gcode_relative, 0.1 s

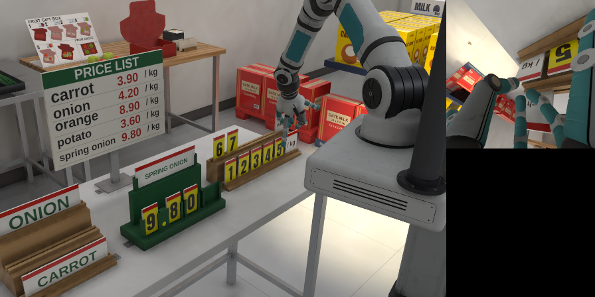R 511 -460 142, 3 -44 -90, 99 -12 10, 18, tips 0 -17 147, 112 -36 130, 10 14 147, -10 14 147, -109 -35 133. Base. Camera -180 1033 809, 50 -75 -43, -82 -57 2

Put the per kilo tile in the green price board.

G91 G1 X1.8 Y-4.4 Z-4.2 A0.0 B0.0 C0.0 S18.4
